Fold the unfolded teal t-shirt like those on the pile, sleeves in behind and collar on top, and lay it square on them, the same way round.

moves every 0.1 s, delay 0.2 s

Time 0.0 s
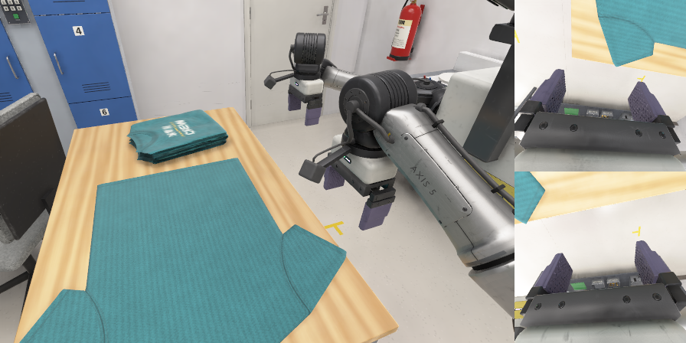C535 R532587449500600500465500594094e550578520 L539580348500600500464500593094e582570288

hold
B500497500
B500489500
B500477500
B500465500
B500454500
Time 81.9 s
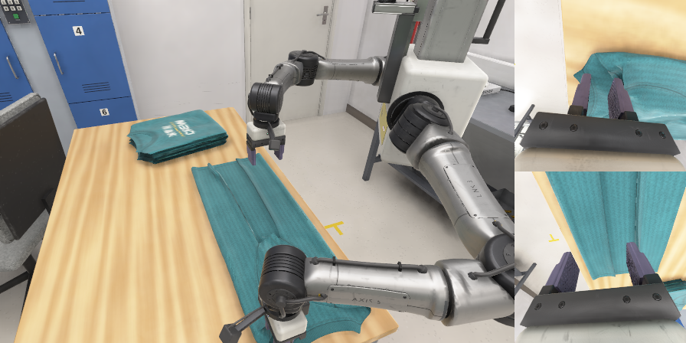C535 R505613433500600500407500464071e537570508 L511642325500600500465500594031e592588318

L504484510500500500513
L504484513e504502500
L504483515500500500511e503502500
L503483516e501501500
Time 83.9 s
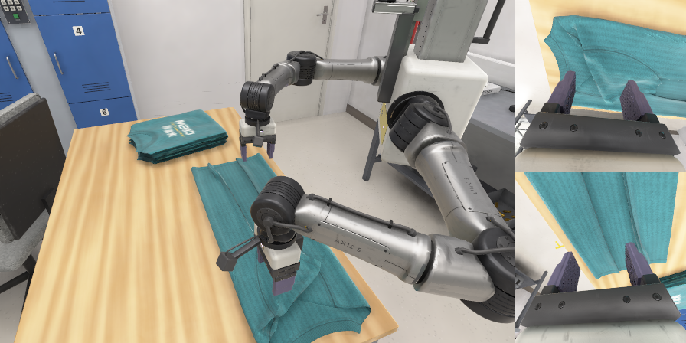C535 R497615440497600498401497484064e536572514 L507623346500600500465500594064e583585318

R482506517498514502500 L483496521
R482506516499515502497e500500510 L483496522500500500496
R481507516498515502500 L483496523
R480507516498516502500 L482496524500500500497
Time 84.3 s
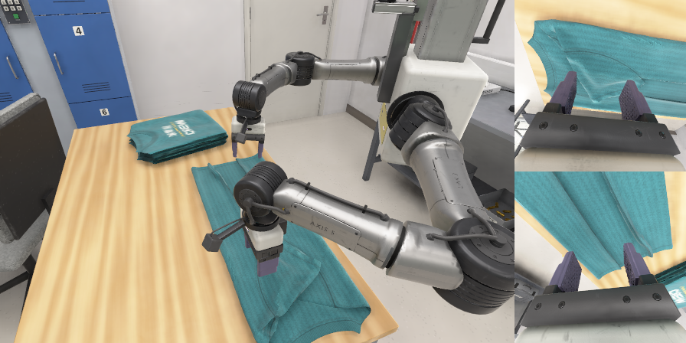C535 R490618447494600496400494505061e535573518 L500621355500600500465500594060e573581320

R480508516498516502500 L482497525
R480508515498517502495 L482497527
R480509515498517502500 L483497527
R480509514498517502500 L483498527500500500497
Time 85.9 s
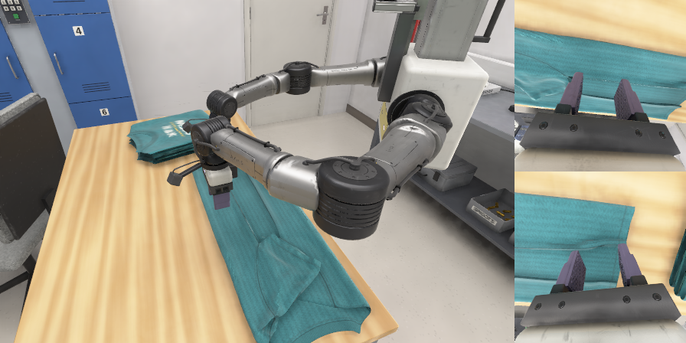C535 R460633466475596489444495582050e535584522 L474620399501600500465500594048e533569342

R489508504497511502500 L491503520
R490508504497510502500 L493503518500500500497
R491507503497509502496 L493502517
R492506503497508502500 L494502515e490494513
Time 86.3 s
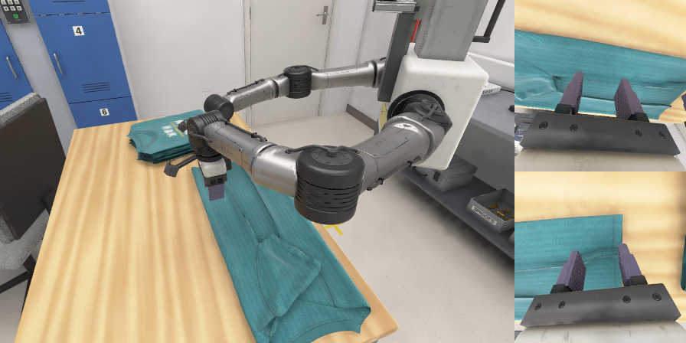C535 R455636468471595488458498591047e535586520 L471621407501600500465500594048e526568348

R495504501 L497501509e494496508
L499500503
hold
R501500500
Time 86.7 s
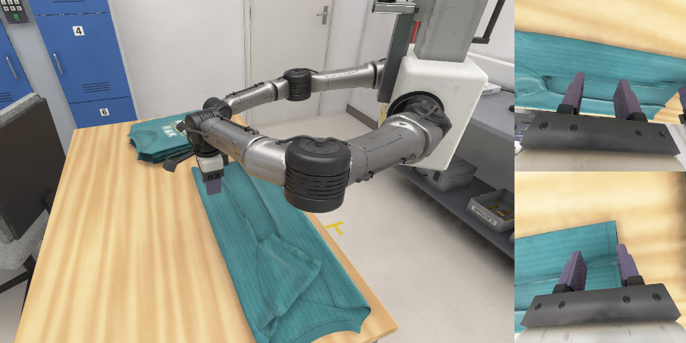C535 R452638469468594488464500593046e536588519 L469622412501600500465500594045e524567352

hold
hold
hold
hold
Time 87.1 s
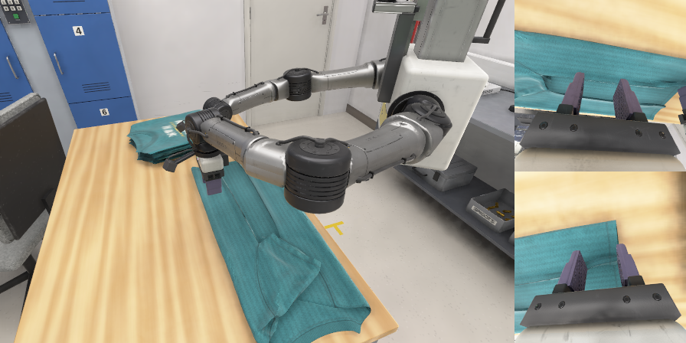C535 R453638469468594488464500593046e536588519 L469622412500600500465500594045e524567352

R497503498499501501500
R495506497499501502497
R494508497499500502500
R494507497499500503500 L500500500
R494507497499500503500
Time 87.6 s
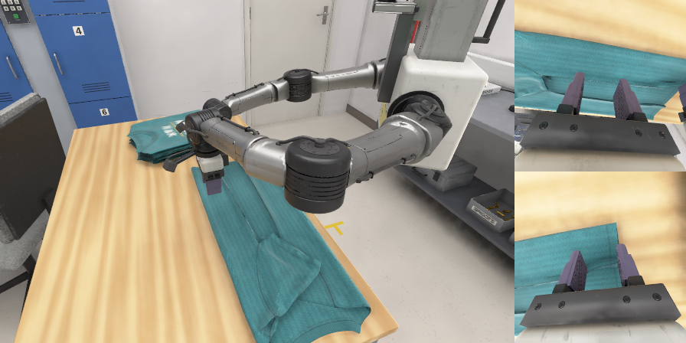C535 R451640468466593487465500594046e536589517 L469622412500600500465500594045e524567352

R495507498499500503500 L500500501
R496507498499500504500 L499500501
R497508499499500504497
R498507499 L500500502
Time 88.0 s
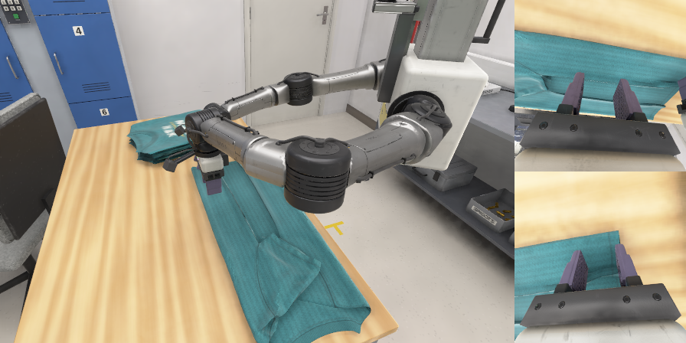C535 R449643467463592486465500594043e536591515 L469622412500600500465500594045e524567352

R500506499 L500500502
R501506500 L499501503
R503506502500500499500 L498501503
R504505502501500498500 L498501505
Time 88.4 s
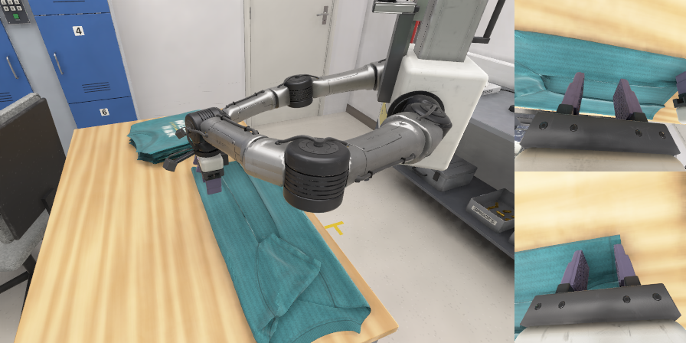C535 R449646467460590485465500594040e537593515 L469622412500600500465500594045e523567352

R506504502501500496500 L498501506
R508503502502500494500 L498501505
R511502504503500493500 L498501504
R513501505503500493500e498496505 L498502505
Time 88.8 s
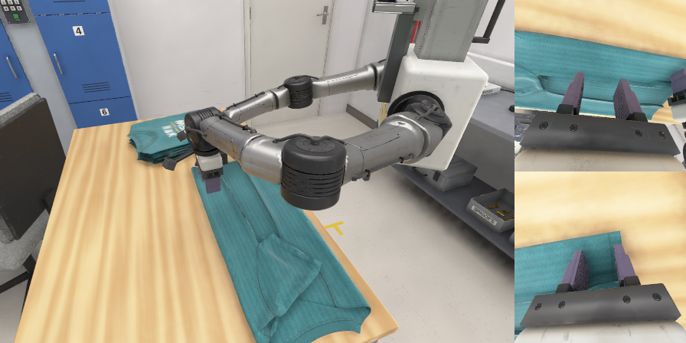C535 R451648468464592486465500594040e537594516 L468622414501600500465500594045e522567354

R515501506503500492500e499495508 L498502506
R516501507503500492500e498497508 L498501507
R516501506503500492500e499497508 L497501508
R517502506503500492500 L497501508
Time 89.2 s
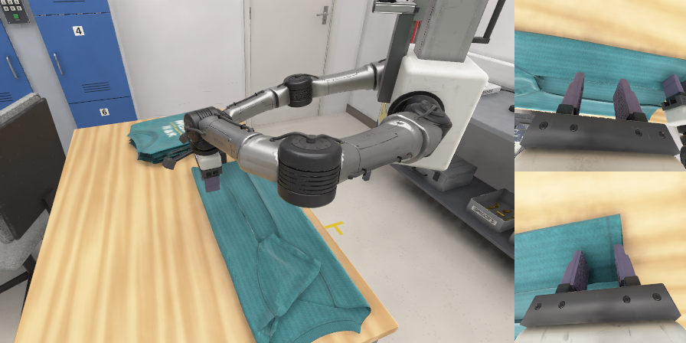C535 R456648470474596490465500594040e536592518 L467623417501600500465500594045e520567356

R517502506503500492500 L497502509
R518502508503500492500 L497502510
R518502507503500492500 L496502511
R518501507503500492500 L495502512
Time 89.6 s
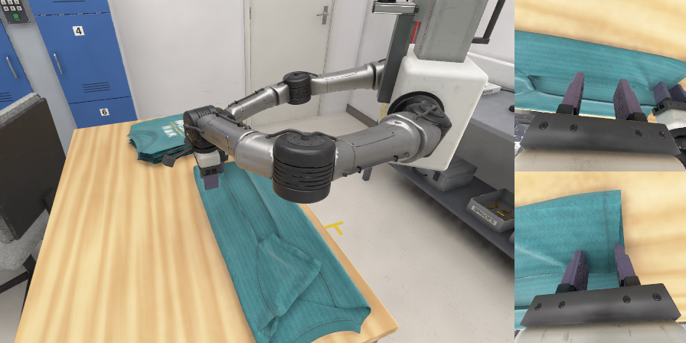C535 R463649472484599495465500594040e536592523 L466624420501600500465500594045e518567359

R517500506502500493500 L495502514
R516497507502500494500 L494503515
R516494507502500495503 L493504518
R516492507501500497503 L493506520
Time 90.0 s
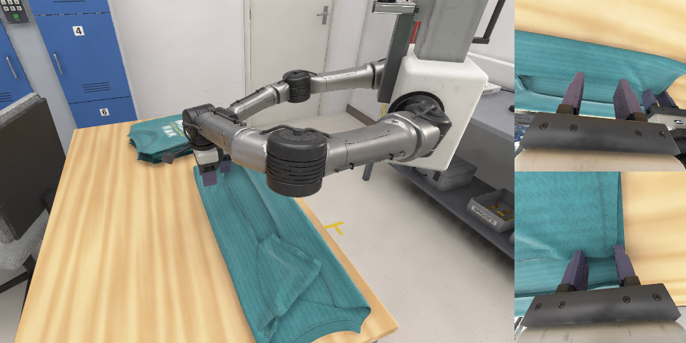C535 R471649475495600498465500594040e536592527 L464625425500600500465500594045e515568364

R516491506501500497500 L492506522e490499520
R517491508 L492507523
R518490508500500499504 L491508525
R520491509 L490510527
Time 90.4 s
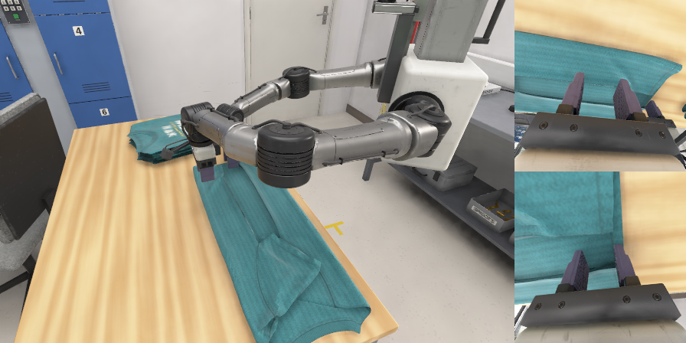C535 R477646478500600500465500594043e536590535 L461627434501600500465500594045e511568372

R522491510 L490511529
R522491510e503492522 L490511529
R520491509 L491511528
R517494507 L491510525
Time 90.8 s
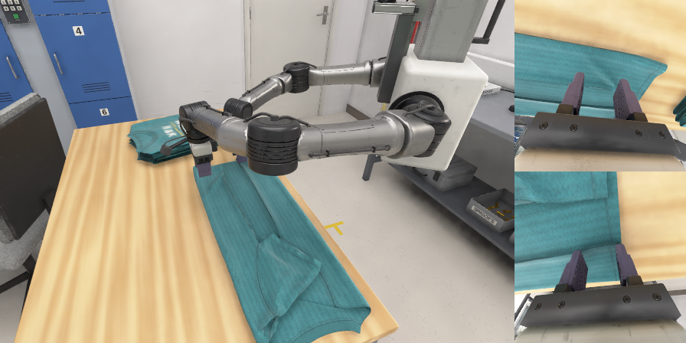C535 R486642482499600500465500594044e538587545 L457631445501600500465500594045e506571384

R515497506500500499503 L492510523
R513498505 L493509520
R510499505 L493508518
R508500504 L494508516
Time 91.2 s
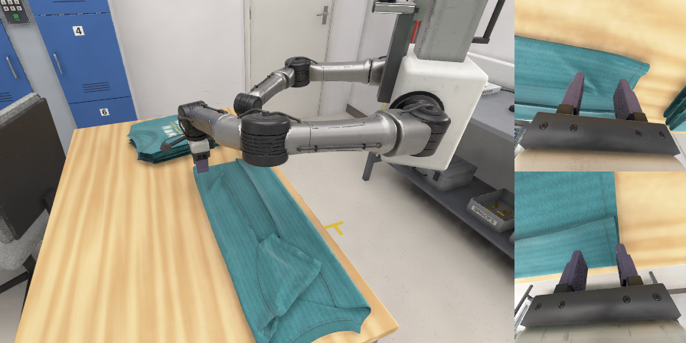C535 R493640485500600500465500594044e540586552 L453635455501600500465500594045e503574394

R507501503 L495508515
R506502503 L495507513e498502517
R505503502 L496506512
R504503502 L496505511
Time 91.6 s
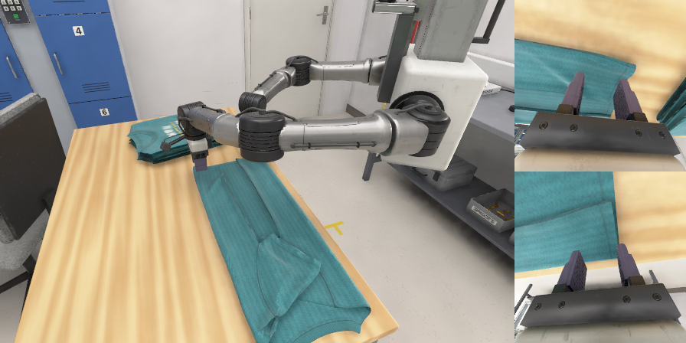C535 R496640486500600500465500594047e541586554 L451639462501600500465500594045e502576402

R504503502 L497505510
R503504502 L497506509
R502504501 L498505507
R501503500 L498503504
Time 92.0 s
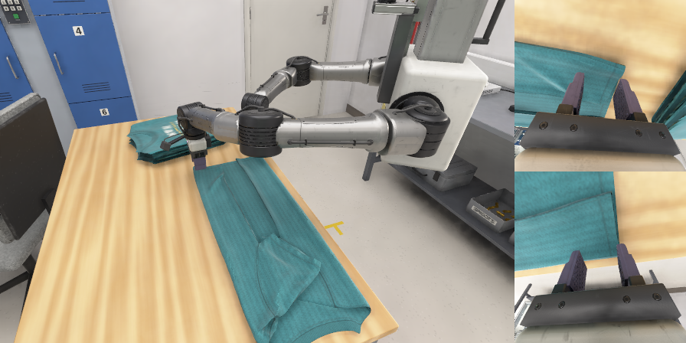C535 R498641487500600500465500594047e541587556 L449641466501600500465500594045e502578407

hold
hold
hold
R500503500 L500503500
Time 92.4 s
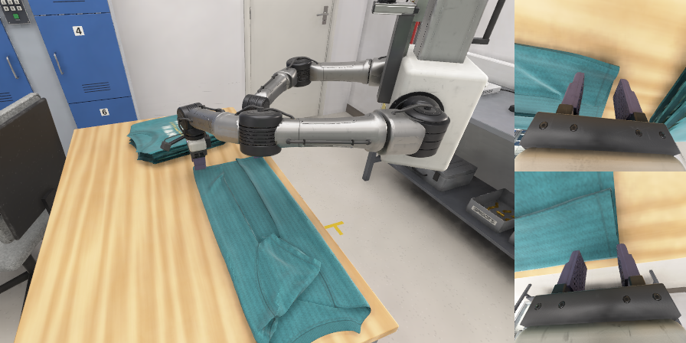C535 R498642487500600500465500594047e541588556 L448642468501600500465500594045e502578409

R500507500 L501507500
R501511500 L501511500
R501512500 L501512500
R500513500 L501513500
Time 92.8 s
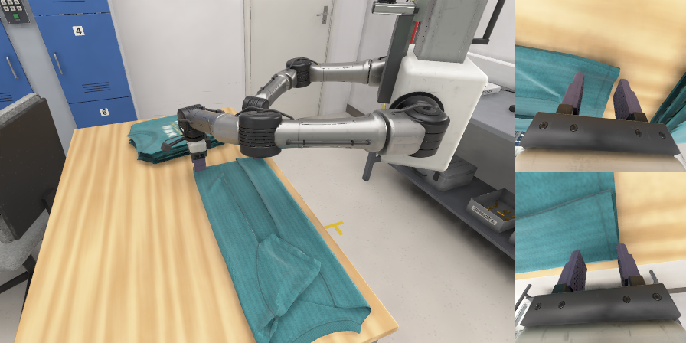C535 R498645487500600500465500594047e541589556 L449644468500600500465500594045e502580409

R500513500 L500513501
R500511500e500504498 L500511501
R501509500e500501499 L501509500
R500505500500500501497 L501505500
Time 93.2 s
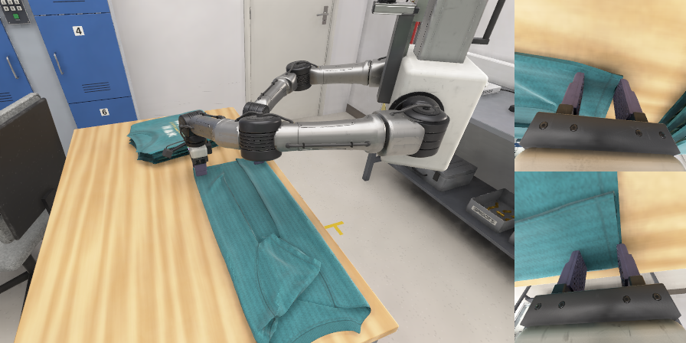C535 R499650487500600500465500594047e542592555 L449650468500600500465500594045e502583410

R500502500500500500509
hold
hold
hold
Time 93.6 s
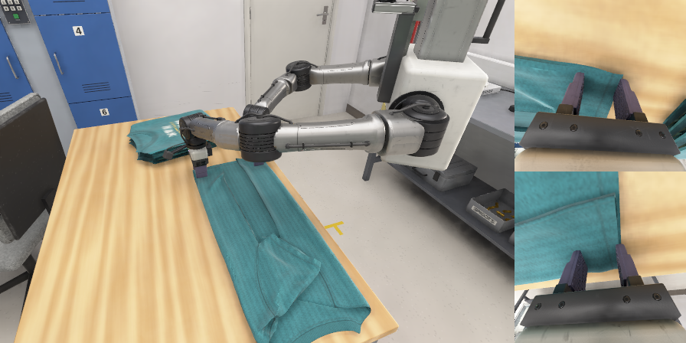C535 R498651487500600500465500594044e542592555 L449651468500600500465500594045e502583410

R501501500
hold
hold
R501501500500500500496 L501501500500500500497
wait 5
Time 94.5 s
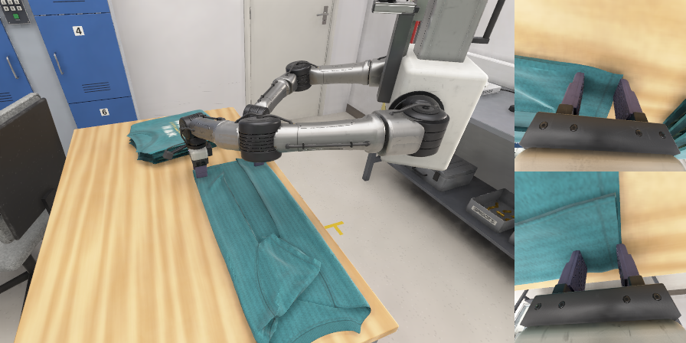C535 R498651487500600500465500594043e542592555 L449651468500600500465500594043e502583410

R500501500500500500496 L500501500500500500496
hold
R501501499500500500497 L501501499500500500496
hold
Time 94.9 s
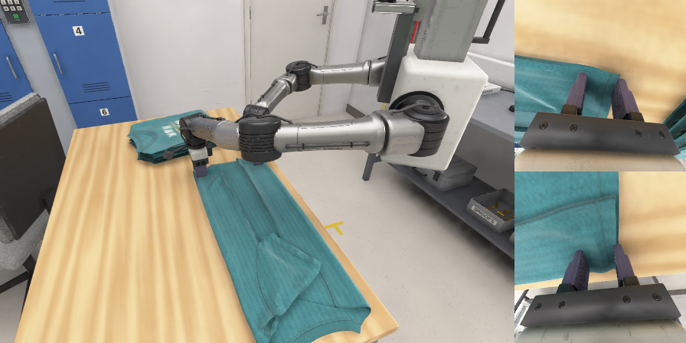C535 R498651487500600500465500594038e542592555 L449651468500600500465500594039e502583410

R501501498500500500496 L501501498500500500497
hold
R501501498500500500496 L501501498500500500496
hold
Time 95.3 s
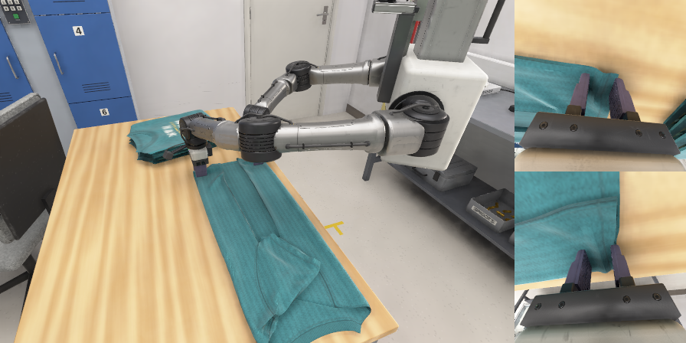C535 R499651487500600500465500594031e541592555 L449651468500600500465500594032e502583409

R502501498500500500497 L501501498500500500496
L501501498
R501501498500500500495 L501502498500500500497
R501501498 L501502498
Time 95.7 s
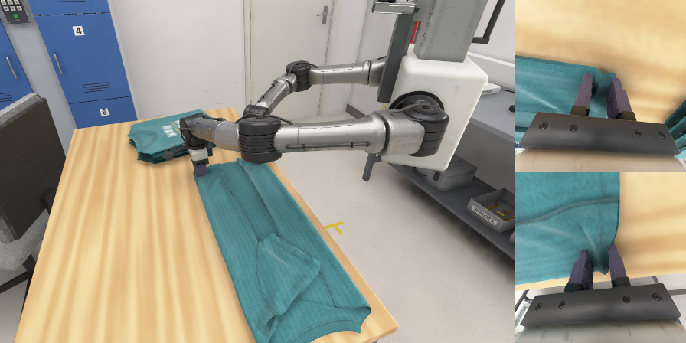C535 R499651486500600500465500594025e541592555 L449651467500600500465500594024e502583408

R501502498500500500497 L501501498499500500496
R502502498 L501501498
R502502498500499499495 L501502498500500500496
L501502498
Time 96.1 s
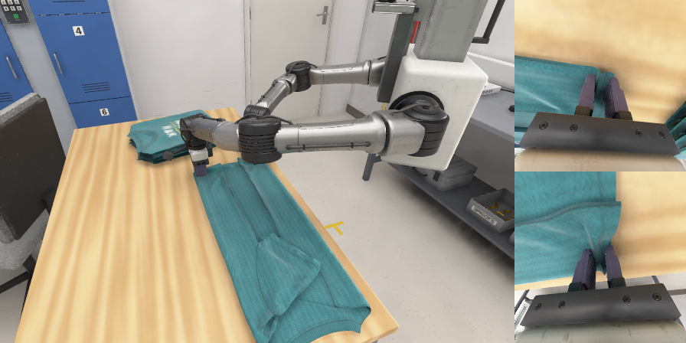C535 R499651486499600500465499594018e541592554 L449651467500600500465500594018e502583408

R501502498500500500496 L502502498500500500496
L502502498
R502502498500500500497 L501501498500500500497
L501501498
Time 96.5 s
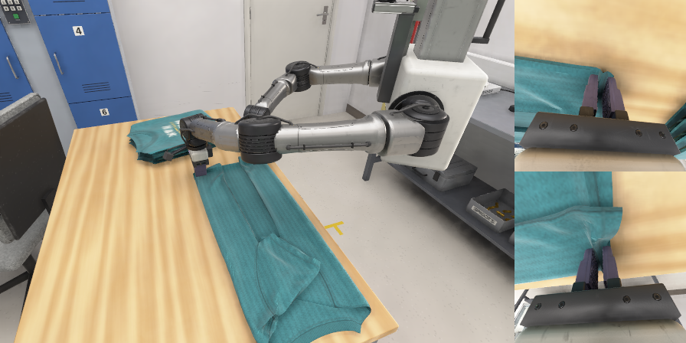C535 R499650485500600500465500594011e541592554 L449651466500600500465500594011e502583407

R502503498500500499497 L502501498500500500497
R502503498
R502503498 L501502498
R503503497
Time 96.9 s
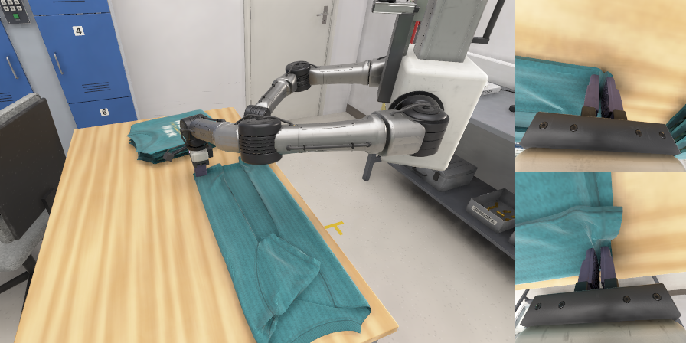C535 R499650485500600500465500594006e541592554 L450651466500600500465500594008e502583406

L501501498
L502501497
R502503498
hold
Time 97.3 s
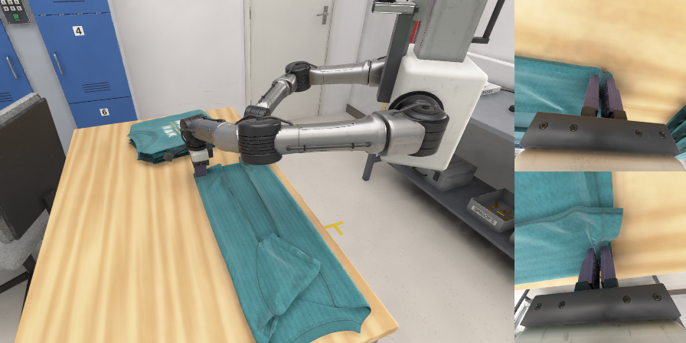C535 R499650485500600500465500594006e541592553 L450651465500600500465500594008e502583406

R502503498
hold
hold
R503498496498500499500 L502497496499500500500
R504494494497500499500 L503493494498500499500
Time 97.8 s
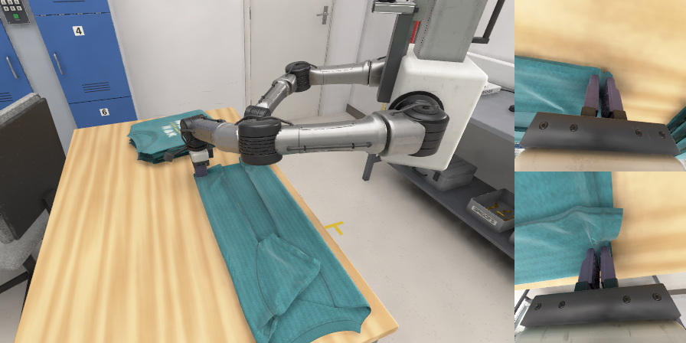C535 R499650484500600500465500594006e541592553 L450651465500600500465500594008e502583406

R504491492496500499500 L503489492497500499500
R502489493496500498500 L502488493497500499500
R502487494496500498500 L502487494497500499500
R502486492495500498500 L503486493497500498500
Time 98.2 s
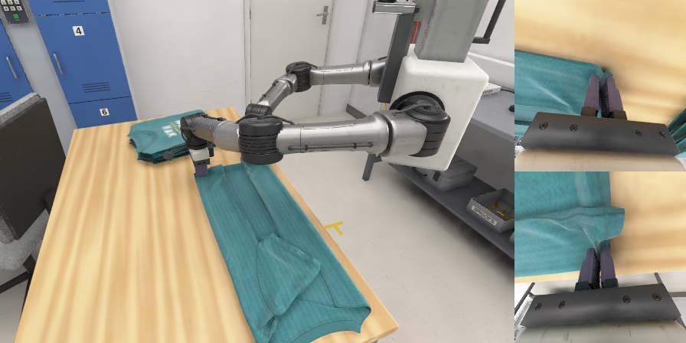C535 R501647481502600495465505593006e541592554 L451647462501600496465504593008e502580404

R503486491495500498500e500500500 L503486491497500498500e500487496
R504486490495500498500e499496499 L503486490496500499500
R504486489494500498500 L504484490496500499500
R503485490494500498500 L504484490496500498500
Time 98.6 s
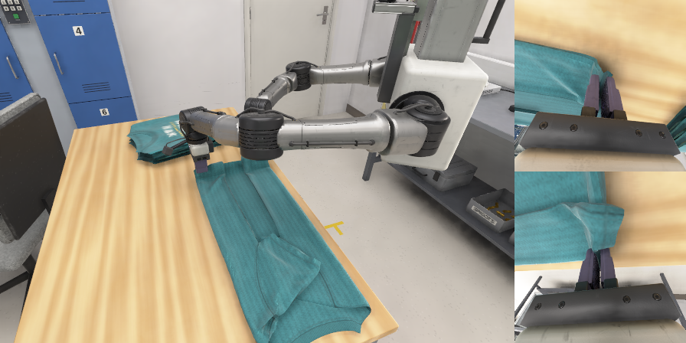C535 R502641478505599488465513593006e541591554 L452641459503600492465509593008e502575402

R504484490494500498500 L504484489496500498500
R505484489494500498500 L504484488495500498500
R505483488493500497500 L505483487495500498500
R505483487493500497500 L505483487496500498500
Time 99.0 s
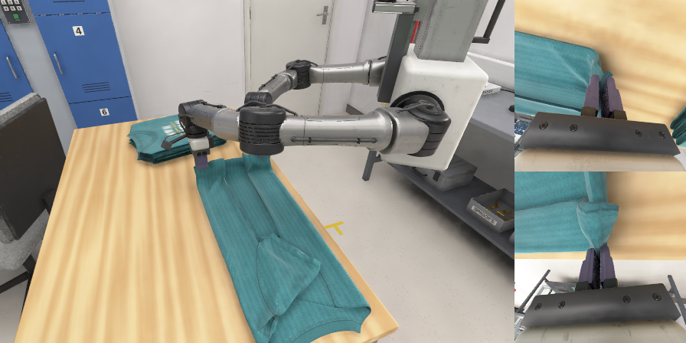C535 R504635473507598479465522591006e541590554 L454634454505599486465515593008e503571399

R504483486494500498490 L505483487497500499500
R505483486495500498500 L505482487497499499500
R505483486495500498500 L505482486
R506483485496500498500 L505482486
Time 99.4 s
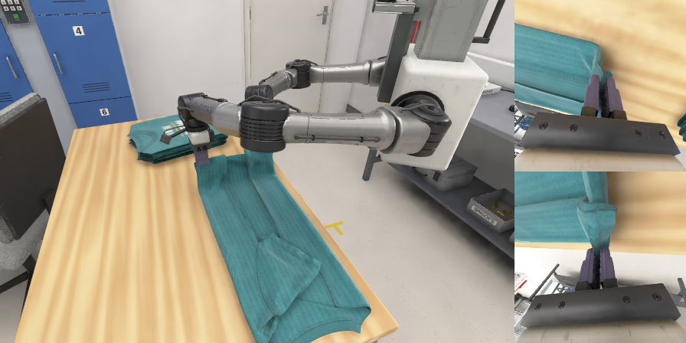C535 R506628468511595471466531589006e540589552 L456627449507598481465521592008e504567395

R506482485496500498500 L506483485
R506482484496500499500 L506482484
R506482484496500499500 L506482484e506488484
R507482484496500498500 L506482484e507487484
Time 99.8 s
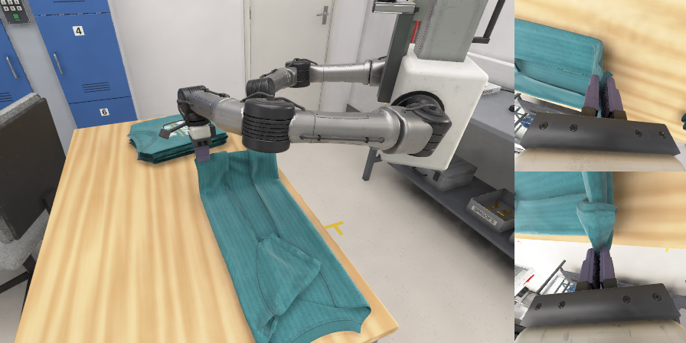C535 R508620462513593465467537587005e539587550 L459620442507598480465521591008e506563388

R507482483496500498500e497490492 L506482483
R507482483496500499500e497490492 L507482483
R506483483496500499500e497494490 L507483483
R507483483496500498500 L507483482
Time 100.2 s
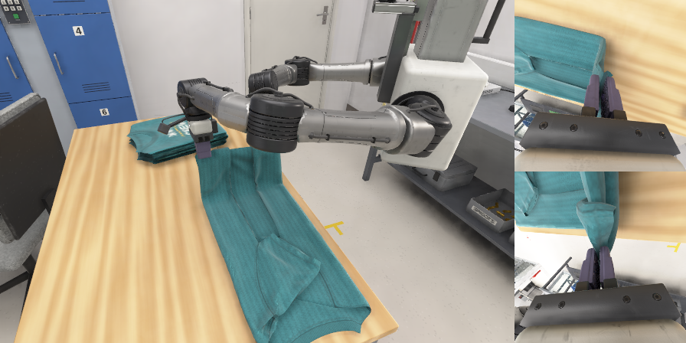C535 R511613455515591461468542585005e538584546 L461612436507598480465521591008e509559381

R507483482496500498500 L507483482
R507483482496500498500 L507483482
R507484482496500499500 L507484483500500500500
R506484483497500499500 L506485483501500500500
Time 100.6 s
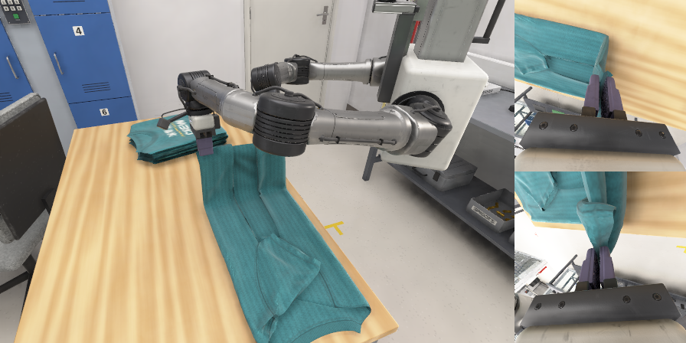C535 R514606447517588456469547582005e537582541 L464605428508598480465521591008e512556374

R506485483497500499500 L506486483502500500500
R506486483 L506486483502500501500
R507486483498500499500 L507486483502500501500
R507486483498500499500 L507486483502500501500
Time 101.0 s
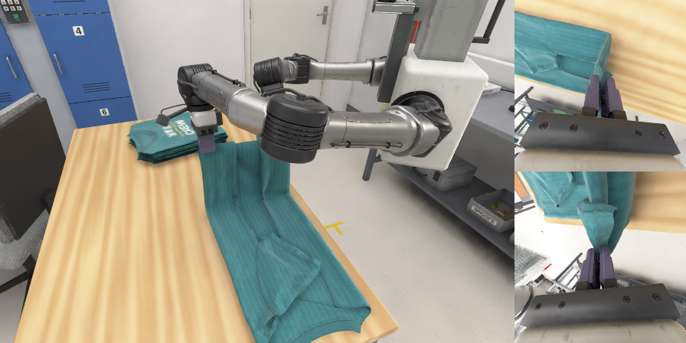C535 R517599440518586453469551581005e536580536 L467599421507598483465518592008e516554366

R507487483 L506487483503500501500
R506488484498500500500 L506487484
R506488484 L506488484502500500500
R506488484498500499500 L506488485502500500500
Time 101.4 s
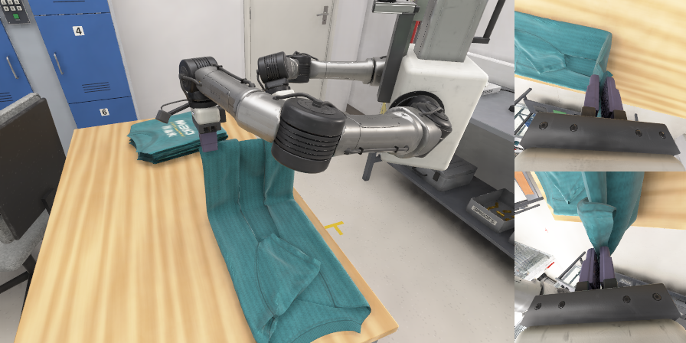C535 R519594433519585451470553579005e535577530 L470594414505599486465515593008e521554359

R506489485 L506490485502500501500
R506490485 L505490485502500501500
R505490486498500500500 L505490486502500501500
R505490486498500499500 L505490487502500500500e510498489
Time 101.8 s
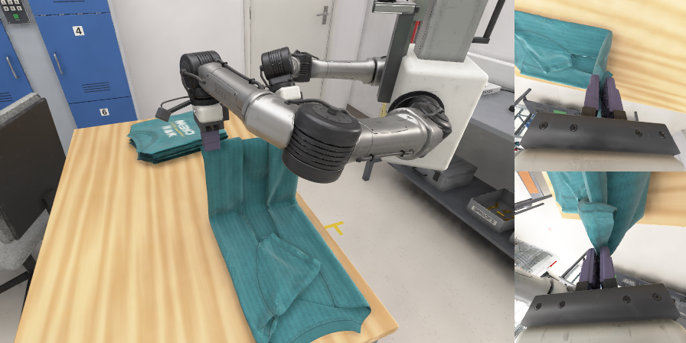C535 R522589427519584450470554579005e535575525 L472589408504599489465511593008e525554353

R505491487 L505492487502500500500e511497489
R505492487499500500500 L505492488502500501500e510500489
R505492488499500500500 L505493488502500501500e509502490
R505493489498500499500 L504493489
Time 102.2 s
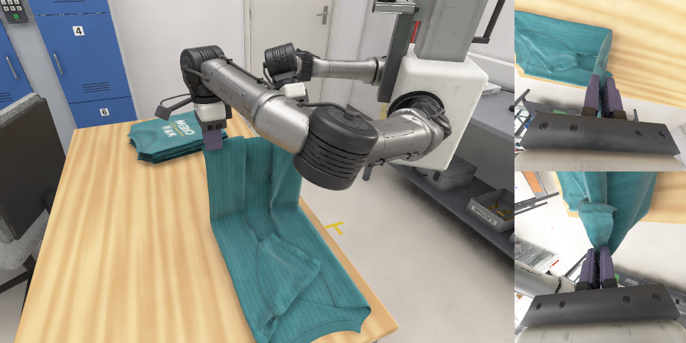C535 R524585421520583448470556578005e535573520 L474585403503600492465508593008e529554349

R505494490 L504493489501500500500
R503494491 L503494490502499500500
R502496494 L502496494
hold
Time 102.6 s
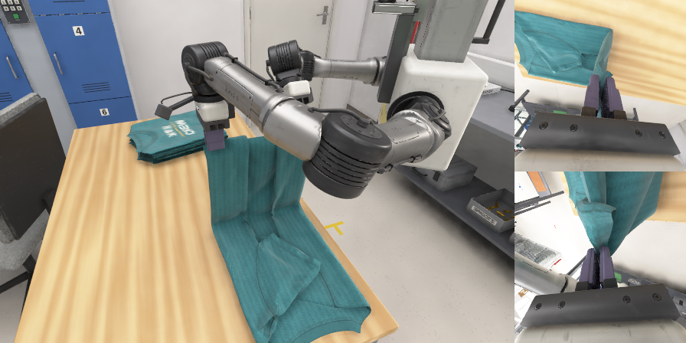C535 R526583417520582447471557577005e535571516 L476583398502600495465506593008e532555346

hold
hold
hold
hold
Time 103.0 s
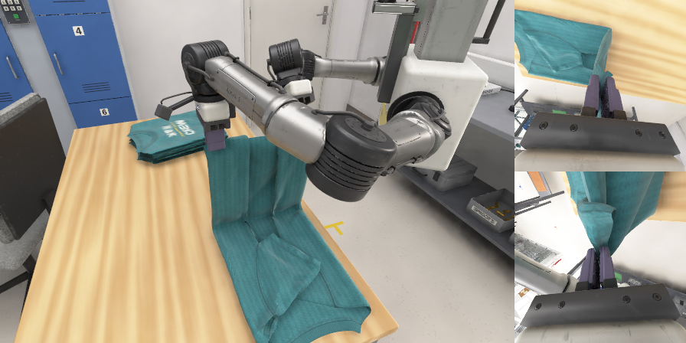C535 R526582417520582447471557577005e536571516 L476582398502600495464505593008e533555345

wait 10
R500500501 L500500501
R499500502 L499500502 B499501500
R499500502 L499500503 B498502500
R499500503 L499500503 B498503500
R499500503 L499500503 B498504500
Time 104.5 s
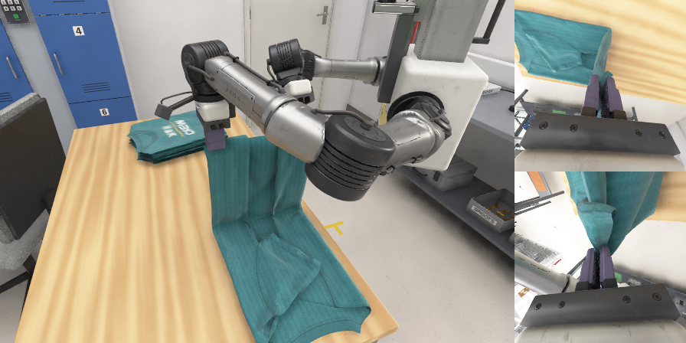C535 R526582417520582447471557577005e536571516 L476582398502600495464505593008e533554345

R497500505 L497500505 B497504501
R497499506 L497500506500501501500 B496504501
R498500507e500498509 L498500507 B496505500
R498500507 L498500508500500500500 B496506500
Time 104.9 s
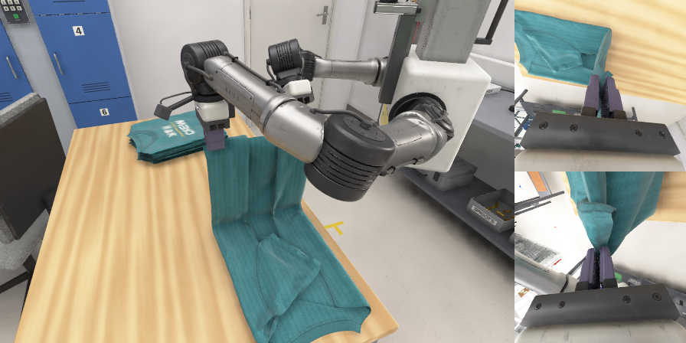C535 R526582417521582447470557577005e536571516 L476582398502600495465505593008e532554344

R496500507 L496500508 B495507500
R496500508 L496500508 B494507501
R497500509 L497500509 B494508501
R497500510 L497500511 B494508501
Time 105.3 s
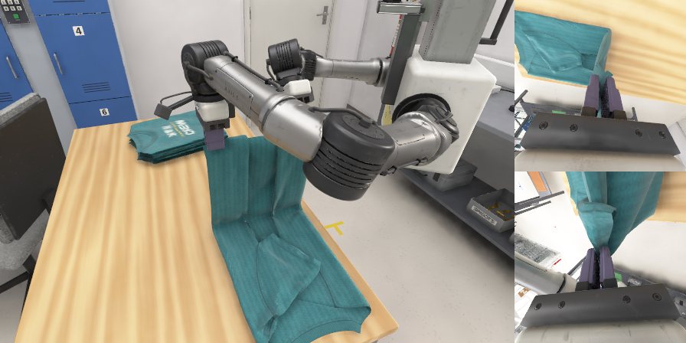C535 R526582417521582447470557577005e537571515 L476582398502600495464505593008e532553344

R495500511 L495500511 B494509501
R496499512500501500500 L495499512 B493509501
R496500512 L496500512 B492510500
R496500513 L496500513500501500500 B492510500
